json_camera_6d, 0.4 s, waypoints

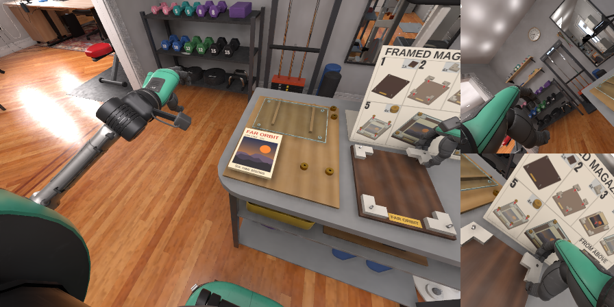R 578 5 554, 5 66 75, 31 -72 62, 46, tips 15 15 124, 24 76 125, 6 76 125, -10 43 56, -22 42 51. L -133 -163 524, 13 -2 99, -19 98 4, 57, tips 15 -11 124, 24 -83 125, 6 -83 126, -10 -40 66, -22 -39 60. Base. Head 19 42. Camera 1295, -4 -66 -75
{"right": {"position": [0.578, 0.005, 0.554], "rotation": [-0.950, -0.201, 0.237, 0.308, -0.724, 0.618], "gripper": 0.046, "thumb": [0.015, 0.015, 0.124], "index": [0.024, 0.076, 0.125], "middle": [0.006, 0.076, 0.125], "ring": [-0.010, 0.043, 0.056], "little": [-0.022, 0.042, 0.051]}, "left": {"position": [-0.133, -0.163, 0.524], "rotation": [0.973, 0.194, -0.124, -0.190, 0.981, 0.042], "gripper": 0.057, "thumb": [0.015, -0.011, 0.124], "index": [0.024, -0.083, 0.125], "middle": [0.006, -0.083, 0.126], "ring": [-0.010, -0.040, 0.066], "little": [-0.022, -0.039, 0.060]}, "base": [0.000, 0.000, 0.000], "head": [0.340, 0.739]}

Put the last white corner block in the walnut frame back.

{"right": {"position": [0.578, 0.010, 0.558], "rotation": [-0.950, -0.197, 0.243, 0.308, -0.726, 0.615], "gripper": 0.031, "thumb": [0.017, 0.038, 0.120], "index": [0.023, 0.065, 0.123], "middle": [0.005, 0.066, 0.122], "ring": [-0.010, 0.043, 0.056], "little": [-0.021, 0.042, 0.051]}, "left": {"position": [-0.133, -0.163, 0.524], "rotation": [0.973, 0.194, -0.124, -0.190, 0.981, 0.042], "gripper": 0.057, "thumb": [0.015, -0.011, 0.124], "index": [0.024, -0.083, 0.125], "middle": [0.006, -0.084, 0.126], "ring": [-0.010, -0.040, 0.066], "little": [-0.022, -0.039, 0.060]}, "base": [0.000, 0.000, 0.000], "head": [0.340, 0.737]}
